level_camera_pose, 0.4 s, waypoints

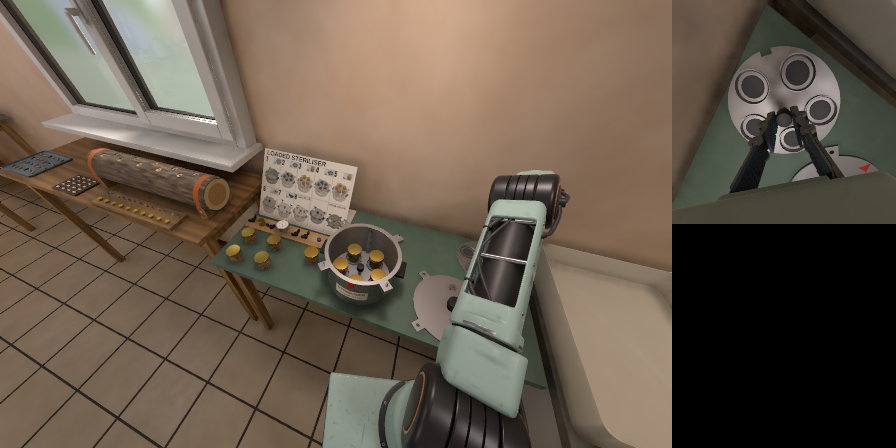R 583 672 504, 0 100 0, 46 0 -89, 25. Base. Camera 725, 0 71 70, 100 0 0
R646668376500600500546500411025 B500500500

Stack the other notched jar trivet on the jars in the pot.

R640646375500600500549500413015
